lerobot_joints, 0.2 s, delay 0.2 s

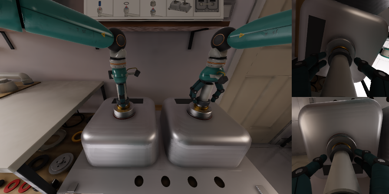R joints 77 48 -69 63 -98 80 123, 580 -266 38, -1 -1 -100, 3 100 -1, 68, tips 0 -43 146, 12 43 147, -12 42 147. L joints 88 30 -81 56 -92 76 -123, 583 105 36, 1 1 -100, -98 -22 -1, 69, tips 0 43 145, 12 -43 146, -12 -43 147. Torso joints 472. Base. Head 0 30. Camera 198 0 268, 87 0 -50, 0 -100 0
{"right_j1.pos": 76.7, "right_j2.pos": 47.7, "right_j3.pos": -68.8, "right_j4.pos": 63.2, "right_j5.pos": -97.8, "right_j6.pos": 79.9, "right_j7.pos": 122.7, "right_grip.pos": 54, "right_thumb_x.pos": 0.0, "right_thumb_y.pos": -42.5, "right_thumb_z.pos": 145.6, "right_index_x.pos": 11.5, "right_index_y.pos": 42.6, "right_index_z.pos": 146.9, "right_middle_x.pos": -11.5, "right_middle_y.pos": 42.5, "right_middle_z.pos": 146.8, "left_j1.pos": 87.6, "left_j2.pos": 30.3, "left_j3.pos": -81.4, "left_j4.pos": 56.4, "left_j5.pos": -92.1, "left_j6.pos": 75.7, "left_j7.pos": -123.2, "left_grip.pos": 54, "left_thumb_x.pos": 0.0, "left_thumb_y.pos": 42.9, "left_thumb_z.pos": 145.3, "left_index_x.pos": 11.5, "left_index_y.pos": -42.9, "left_index_z.pos": 146.5, "left_middle_x.pos": -11.5, "left_middle_y.pos": -42.8, "left_middle_z.pos": 146.7, "t1.pos": 471.9, "forward.pos": 0.0, "left.pos": 0.0, "turn_left.pos": 0.0, "pan.pos": 0.0, "tilt.pos": 29.9}

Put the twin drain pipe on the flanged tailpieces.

{"right_j1.pos": 77.4, "right_j2.pos": 48.3, "right_j3.pos": -68.5, "right_j4.pos": 64.2, "right_j5.pos": -97.4, "right_j6.pos": 80.8, "right_j7.pos": 123.1, "right_grip.pos": 55, "right_thumb_x.pos": 0.0, "right_thumb_y.pos": -44.0, "right_thumb_z.pos": 145.5, "right_index_x.pos": 11.5, "right_index_y.pos": 42.6, "right_index_z.pos": 146.8, "right_middle_x.pos": -11.5, "right_middle_y.pos": 43.3, "right_middle_z.pos": 146.7, "left_j1.pos": 88.2, "left_j2.pos": 31.1, "left_j3.pos": -81.1, "left_j4.pos": 57.7, "left_j5.pos": -91.7, "left_j6.pos": 76.6, "left_j7.pos": -122.9, "left_grip.pos": 55, "left_thumb_x.pos": 0.0, "left_thumb_y.pos": 44.5, "left_thumb_z.pos": 145.2, "left_index_x.pos": 11.5, "left_index_y.pos": -42.8, "left_index_z.pos": 146.5, "left_middle_x.pos": -11.5, "left_middle_y.pos": -42.8, "left_middle_z.pos": 146.6, "t1.pos": 471.9, "forward.pos": 0.0, "left.pos": 0.2, "turn_left.pos": 0.0, "pan.pos": 0.0, "tilt.pos": 29.9}
